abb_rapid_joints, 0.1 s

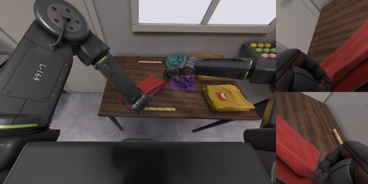R joints 97 52 -123 101 75 -26 21, 545 -197 863, 0 0 -100, 79 61 0, 0, tips 14 34 103, 17 46 105, 4 44 104, -10 41 103, -23 43 92. L joints 110 -1 -132 127 69 -81 166, 360 46 863, 0 0 -100, -81 -59 0, 0, tips 13 -35 103, 18 -46 105, 3 -46 105, -11 -41 103, -23 -42 92. Torso joints 707. Base. Head 0 58. Camera 123 -1 1362, 53 0 -85, 0 -100 0
T_ROB_R: MoveAbsJ [97.0,52.0,-122.9,101.0,74.7,-26.4,20.9], vmax, fine, tool0;
T_ROB_R: g_MoveTo 0.0;
T_ROB_R: Set_thumb [14.2,34.2,103.0];
T_ROB_R: Set_index [17.2,46.1,105.2];
T_ROB_R: Set_middle [3.9,44.3,104.2];
T_ROB_R: Set_ring [-10.4,40.8,102.6];
T_ROB_R: Set_little [-22.8,42.6,92.0];
T_ROB_L: MoveAbsJ [109.5,-1.2,-132.0,127.4,68.8,-80.7,166.4], vmax, fine, tool0;
T_ROB_L: g_MoveTo 0.0;
T_ROB_L: Set_thumb [13.4,-34.9,103.1];
T_ROB_L: Set_index [18.0,-46.1,105.2];
T_ROB_L: Set_middle [3.0,-45.8,105.0];
T_ROB_L: Set_ring [-10.8,-40.6,102.6];
T_ROB_L: Set_little [-23.3,-41.9,91.7];
Set_torso [706.6];
Set_base [0.0,0.0,0.0];
Set_head [0.1,57.9];

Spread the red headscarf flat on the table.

T_ROB_R: MoveAbsJ [96.5,50.9,-122.7,99.8,75.0,-26.1,20.8], vmax, fine, tool0;
T_ROB_R: Set_thumb [14.2,43.5,99.6];
T_ROB_R: Set_index [16.8,37.8,102.0];
T_ROB_R: Set_middle [3.2,42.8,102.8];
T_ROB_R: Set_ring [-10.4,40.7,102.6];
T_ROB_L: MoveAbsJ [109.4,-0.6,-132.7,127.1,68.0,-80.1,165.9], vmax, fine, tool0;
T_ROB_L: Set_thumb [14.4,-45.7,98.9];
T_ROB_L: Set_index [17.2,-38.1,102.1];
T_ROB_L: Set_middle [3.6,-42.5,103.6];
T_ROB_L: Set_ring [-10.8,-40.5,102.6];
Set_base [0.1,0.1,0.0];
Set_head [0.2,57.8];
